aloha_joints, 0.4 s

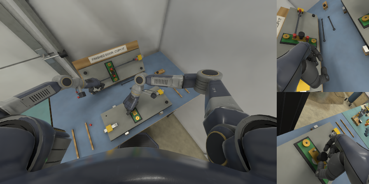R joints 15 67 -103 82 106 -66 -84, 316 38 77, 0 0 -100, -80 60 0, 19, tips 17 23 107, 17 71 108, 7 43 74, -10 40 66, -21 39 59. L joints 79 79 -113 98 96 -36 -34, 441 281 109, 0 0 -100, -71 71 0, 8, tips 17 -31 106, 18 -64 108, 6 -43 74, -10 -40 66, -22 -39 59. Torso joints 698. Base. Head 0 60. Camera 100 1 692, 50 0 -87, 0 -100 0
[1.376, 1.376, -1.969, 1.709, 1.674, -0.634, -0.597, 0.08, 0.017, -0.031, 0.106, 0.018, -0.064, 0.108, 0.006, -0.043, 0.074, -0.010, -0.040, 0.066, -0.022, -0.039, 0.059, 0.266, 1.170, -1.798, 1.436, 1.854, -1.160, -1.463, 0.19, 0.017, 0.023, 0.107, 0.017, 0.071, 0.108, 0.007, 0.043, 0.074, -0.010, 0.040, 0.066, -0.021, 0.039, 0.059, 0.698, 0.000, 0.000, 0.000, 0.001, 1.049]

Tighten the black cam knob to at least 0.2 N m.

[1.377, 1.378, -1.969, 1.712, 1.674, -0.634, -0.595, 0.08, 0.017, -0.031, 0.106, 0.018, -0.064, 0.108, 0.006, -0.043, 0.074, -0.010, -0.040, 0.066, -0.021, -0.039, 0.059, -0.084, 1.240, -1.782, 1.161, 1.904, -1.579, -2.134, 0.20, 0.017, 0.023, 0.107, 0.017, 0.070, 0.108, 0.007, 0.044, 0.074, -0.010, 0.040, 0.066, -0.021, 0.039, 0.059, 0.697, 0.000, 0.000, 0.000, 0.002, 1.047]
